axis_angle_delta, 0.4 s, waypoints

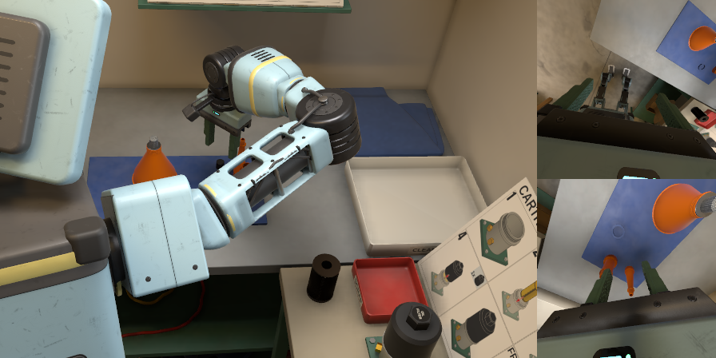R 447 -492 149, 1 0 -100, 84 54 1, 52. L 364 -39 381, 0 0 -100, 0 -100 0, 110. Base. Camera -547 -108 1129, 63 -32 -71, -37 -93 9

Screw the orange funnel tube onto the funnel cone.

right position: -2.7 -4.4 -0.3; rotation: 0.00 0.00 1.00 31.4; gripper: 5.7
left rotation: 0.90 0.36 -0.23 0.1
base: 0.0 0.0 0.0
